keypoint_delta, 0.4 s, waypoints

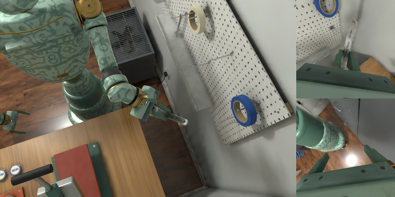R -778 1483 345, 47 88 5, -13 12 -98, 110. L 61 834 228, 75 62 -23, -43 19 -88, 21. Camera 2252, 0 95 33, 100 0 0

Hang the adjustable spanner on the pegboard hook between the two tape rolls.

R500500500 L552456546518503575484516543
